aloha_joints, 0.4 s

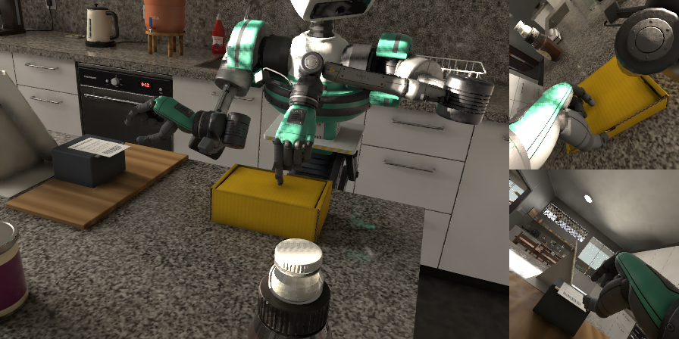R joints 47 6 -35 89 101 115 -124, 544 -272 142, 10 -83 -55, 11 -54 83, 16, tips 16 25 124, 15 69 125, 7 43 74, -10 40 66, -21 40 59. L joints 98 38 -82 115 61 -91 78, 487 54 90, -7 0 -100, -100 -5 7, 37, tips 15 -12 124, 15 -84 125, 6 -44 74, -10 -40 66, -22 -39 60. Torso joints 229. Base. Camera 1341 289 474, -86 -31 -40, -36 93 5
[1.713, 0.656, -1.436, 2.009, 1.062, -1.584, 1.363, 0.38, 0.015, -0.012, 0.124, 0.015, -0.084, 0.125, 0.006, -0.044, 0.074, -0.010, -0.040, 0.066, -0.022, -0.039, 0.060, 0.828, 0.113, -0.603, 1.553, 1.757, 2.006, -2.173, 0.17, 0.016, 0.025, 0.124, 0.015, 0.069, 0.125, 0.007, 0.043, 0.074, -0.010, 0.040, 0.066, -0.021, 0.040, 0.059, 0.229, 0.000, 0.000, 0.000]

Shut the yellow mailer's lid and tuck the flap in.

[1.699, 0.657, -1.445, 1.994, 1.075, -1.578, 1.351, 0.38, 0.015, -0.012, 0.124, 0.015, -0.083, 0.126, 0.006, -0.044, 0.074, -0.010, -0.041, 0.065, -0.021, -0.039, 0.060, 0.781, 0.010, -0.493, 1.436, 1.643, 1.965, -2.054, 0.18, 0.016, 0.025, 0.124, 0.016, 0.069, 0.125, 0.007, 0.043, 0.074, -0.010, 0.040, 0.066, -0.022, 0.040, 0.059, 0.228, 0.000, 0.000, 0.000]
